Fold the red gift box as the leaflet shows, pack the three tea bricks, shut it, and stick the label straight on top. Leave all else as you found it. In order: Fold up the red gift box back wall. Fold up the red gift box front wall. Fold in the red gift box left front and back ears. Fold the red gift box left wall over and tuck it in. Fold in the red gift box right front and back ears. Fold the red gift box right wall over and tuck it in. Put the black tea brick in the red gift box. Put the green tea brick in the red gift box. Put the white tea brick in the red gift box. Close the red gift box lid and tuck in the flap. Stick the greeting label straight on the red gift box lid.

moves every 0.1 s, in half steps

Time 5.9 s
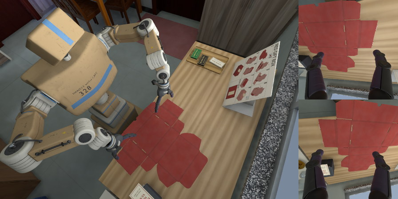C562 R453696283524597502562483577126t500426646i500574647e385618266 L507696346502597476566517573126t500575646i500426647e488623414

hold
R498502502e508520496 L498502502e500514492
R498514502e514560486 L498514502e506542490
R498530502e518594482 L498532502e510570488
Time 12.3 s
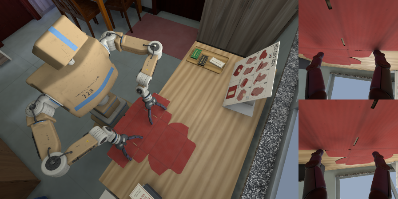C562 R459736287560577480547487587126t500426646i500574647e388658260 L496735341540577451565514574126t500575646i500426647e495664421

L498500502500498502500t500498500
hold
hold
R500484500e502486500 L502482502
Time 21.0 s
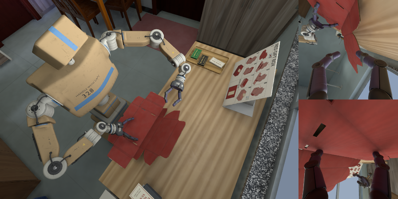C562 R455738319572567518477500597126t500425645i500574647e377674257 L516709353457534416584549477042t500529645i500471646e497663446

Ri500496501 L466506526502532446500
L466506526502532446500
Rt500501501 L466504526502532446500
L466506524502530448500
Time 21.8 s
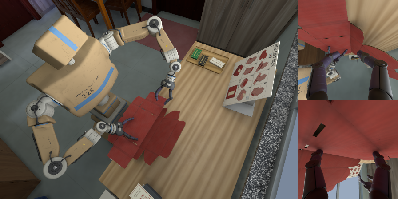C562 R455738319572567517477500597126t500425646i500574646e377674257 L501715358462568437582494443045t500531646i500470647e496643449

L418532437536502486500e501474414
R496500498t500506501i500491501 L422534429534500490500
R490478498496494500500t500513500i500487500 L433532426526498492500
R482454502488484498500e502454488 L445528428516498492500
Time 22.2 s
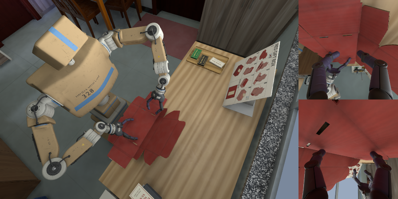C562 R454735319572567518474502597114t500434647i500564647e377672257 L487723344467582453582500443045t500531646i500470647e496640430

R470448504480472494500t500510499i500491499 L447528428512500492500
R458462504472462494500t500505500i500496500 L449530428512500490500
R450474506470458494500t500501502i500491502 L460536438510500492500
R450476508470456494500t500514502i500471500 L472540452506500494500
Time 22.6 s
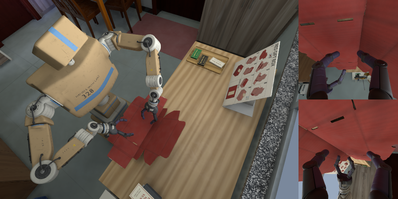C562 R445728320570568524450521584099t500440647i500555648e373665253 L478730330471587460582501442045t500531646i500470647e491643411

R450480512468456492500t500501500i500501500 L486538470504498496500
R450486518468456490500t500504499i500497500 L494532486
R450508530472458484500t500494498i500515499 L498526496500500498500
R454532540478464476500 L500520502
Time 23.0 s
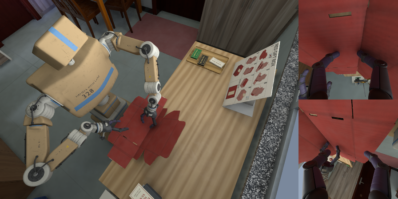C562 R435728324568567531431542559092t500444647i500552648e365665251 L477737326473588462582500442044t500530646i500470646e488648404

R462556540484472474500 L498512502
R476566528488482476500e428606528
R498560508492492484500t500499500
R514542492496498492500
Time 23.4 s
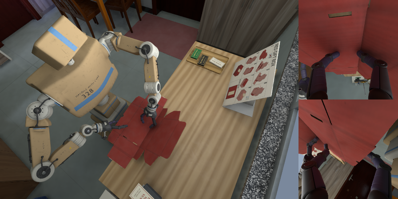C562 R431740328572560534432556547099t500442646i500557647e352685255 L477737326473588461582500443044t500530646i500470646e488648404

R522520486 L500508504
R522506484 Li500500501
R516498490 Lt500502501
hold
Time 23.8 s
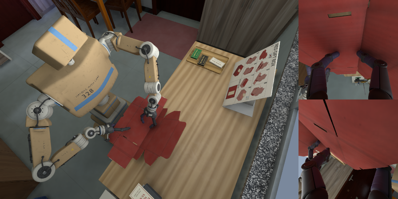C562 R435742326573560534432556547100t500441646i500557647e353685255 L477737326473588461582500443044t500530646i500469646e488648404

Li500500502
Lt500503501
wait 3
R500498504
Lt500503500
hold
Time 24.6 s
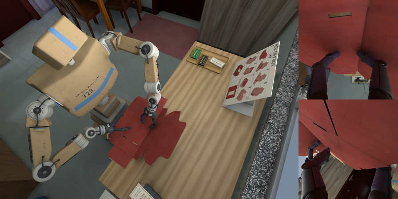C562 R435742326573560534432556548100t500441646i500557647e354685255 L477737326472588461582501442044t500531646i500470647e488648404

R500498502
Li500499501
R498490500500496502500 Lt500503501
R492476498500490504500 Li500498501
R494460496502490512500
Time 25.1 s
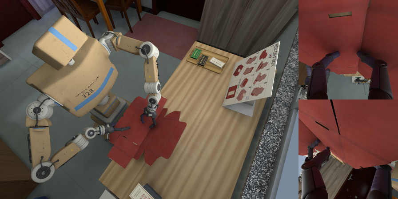C562 R435740326571560536430555546100t500441646i500557647e354682254 L477737326472588461582501442044t500531646i500470646e488648404

R500444496504498522500
R514438496506504534500
R528444488504506544500 Lt500504501
R542454478504508554500
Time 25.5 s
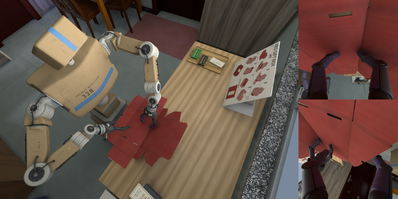C562 R437730324558572539421538548104t500441646i500562646e367664252 L477737326472588461582501443045t500532646i500470646e488648404

R552464470502508560500i500495501e606388533 Li500497502
R558470468502508554500i500493501
R562474466502506540500i500491501 Lt500501500i500495503
R562486468502502526500i500490501 Li500494503
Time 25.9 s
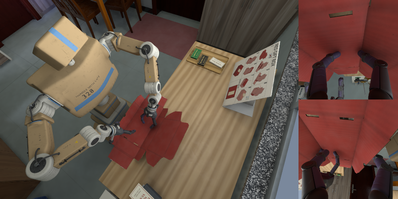C562 R446725318532587538415508552105t500441646i500563645e384648258 L477737326472588461582500443045t500533647i500472646e488648404

R562498468502500514500i500490502 Lt500500499i500493503
R554508470502502508500i500489502 Lt500499500
R544516474502502504500i500488502 Li500492502
R528516484i500487502 Lt500498500i500491502
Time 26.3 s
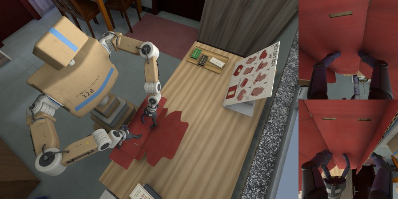C562 R457726312524588540414500551104t500441646i500562646e391648262 L477737326473588461582500443044t500533646i500473647e488648404

Ri500487502 Li500490502
R506502500 Lt500498500
Lt500498500i500490502
Ri500490501 Lt500497500i500489502
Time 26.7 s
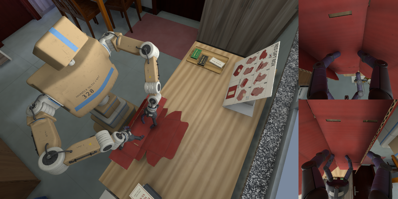C562 R458728311524588540414500552101t500441646i500558646e392649263 L477737326473588461582500443044t500533646i500472646e488648404

hold
Lt500497499i500488502
hold
R496492504500500498500 Li500488502
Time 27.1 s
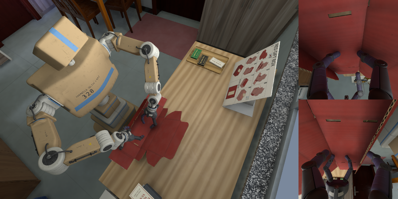C562 R458728311524588540414500552100t500441646i500557646e392649263 L477737326473588461582500443042t500530646i500472646e488648404

R484482512498498496500 Li500487502
R472478520498496494500t500497500i500495502 Lt500500501
R462484526i500497502 Li500486502
R464504524i500499502 Lt500501501
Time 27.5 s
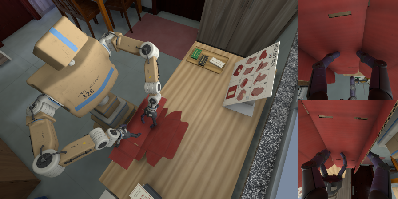C562 R452725315526588540413503550100t500439646i500556648e389648261 L477737326473588461582500443043t500530646i500470647e488648404

R474532518502500504500i500500501 Li500486502
R484546510502500506500i500501500
R490542508e510522504 Lt500502500
R490532508i500501499e502518502
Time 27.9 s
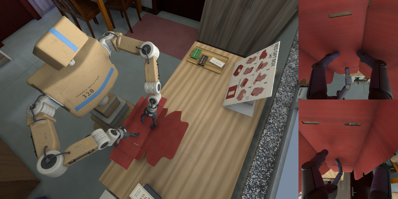C562 R449733316523588541413500550103t500438646i500558648e389652261 L477737326473588461582500443044t500530646i500469647e488648404

R488524508e500516500
R488526506i500501499e500516500
R488526506 Lt500502500
R492518506 L496502510500494500500t500511500i500479500
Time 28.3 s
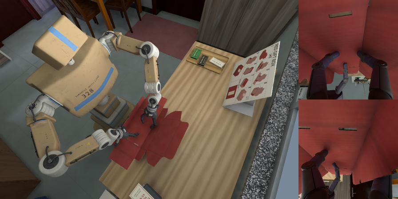C562 R447737318524588540414500550106t500437646i500560646e389654260 L477737326473588461582500443046t500531646i500469647e488648404

R494512504i500500501 L496486516500486500500t500513500i500477500
L500474538500484500500i500478500
Rt500502501 L510466564496490500500t500503500i500497500e528470570
Rt500503501 L517472588494496502500t500498500i500510500e531472592
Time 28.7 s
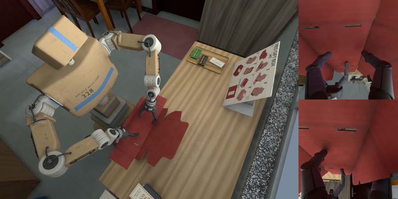C562 R447738318525588540414502550108t500437646i500561647e388655260 L478732335476587457587499451077t500542646i500449647e492644412

Ri500499500 L521480602494500504500t500497500i500513500
Rt500504501 L523488606t500497500i500510499
Rt500505501i500497500 L525490606498502504500
Rt500508501i500492501 L523492604e507510604
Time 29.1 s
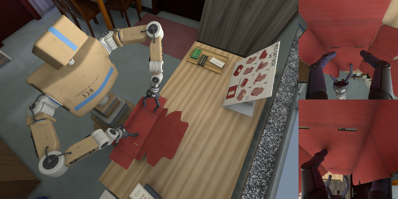C562 R447738318525588540414502550107t500437646i500560647e388655260 L483730356475585455587500451062t500539646i500461646e496641435

L521494606498502502500i500501500e499512606
L503502604498500502500e493518608
Rt500505501i500499500 L473508590e487526590
Rt500503501i500502500 L452514556e492524552
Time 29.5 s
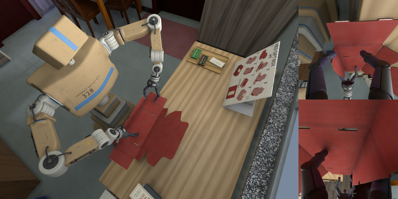C562 R447738318525588539414502551100t500438645i500555648e388655260 L482731376474584453587500451062t500539646i500461646e495645457

Ri500504500 L448512510e500514502
R496508502504498504500t500503501i500504500 L456512476e508506464
Rt500503501i500503500 L468508464
Rt500502501i500502500 L480502472
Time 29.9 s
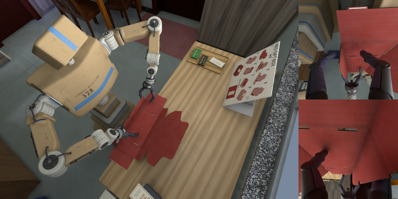C562 R447738318525588540414502550105t500438646i500559647e388655260 L474733372474585454587500450061t500539646i500461646e496647454

L490500488
Ri500501500
hold
Rt500504501i500498500
Rt500506501i500494500
Rt500508502i500492501 L502498498
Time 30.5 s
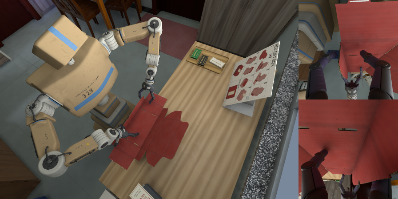C562 R447738318526588540414502551105t500437646i500559647e388655260 L473734371474585454587500450061t500539646i500461646e496647452

Rt500506501i500495501 L514496488
Rt500505501i500500501 L526492474
Rt500503501i500503500 L536488458500498500500
Ri500504500 L538486442
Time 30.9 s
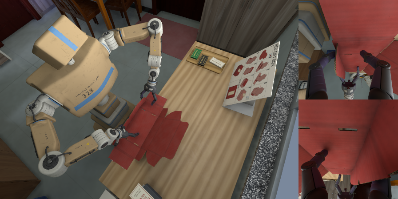C562 R447738318526588540414502551102t500438646i500556648e388655260 L478733366474585454587500451062t500539646i500460646e497647448

Rt500502501i500503499 L520488432
Ri500503499 L496490428t500507500i500495500
Rt500502500 L484494436t500511500i500488500
L484496454498502500500t500510500i500486500
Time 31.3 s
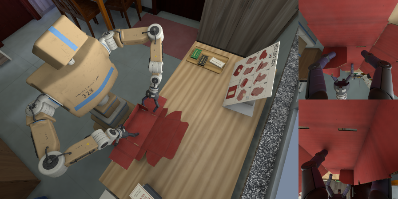C562 R447738318526588540414502551106t500438646i500560647e388655260 L480731352474585454587500451072t500545646i500457647e497647435

Ri500501500 L504498508498504500500i500488500
Rt500502501 L526498556500506500500i500491499e504488546
L547500580500508500500t500501500
Rt500502501 L559500576500510500500i500501500
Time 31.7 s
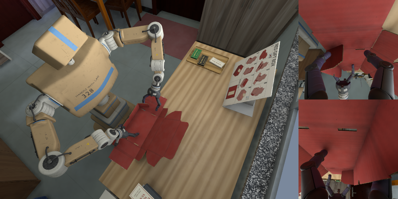C562 R447738318526588540414502550108t500437645i500561647e388655260 L485731359472585455585500447089t500550646i500445646e497646441

Rt500504501i500497500 L566502564500510500500i500504500
Rt500506502i500494501 L570504550500512500500i500505501
Rt500507501i500493501 L572508520500512500500
Rt500506501i500496501 L572512488502512500500i500502500
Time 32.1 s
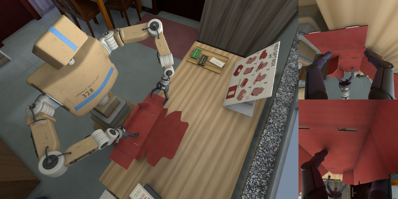C562 R447738318526588540414502551103t500437646i500557647e388655260 L499732369468584457580500441085t500550646i500449647e497646445

Rt500504501i500500501 L572514470502512498500
Rt500503501i500502500 L564512464500512498500
Rt500502501i500503499 L530508456500508498500
L494504450
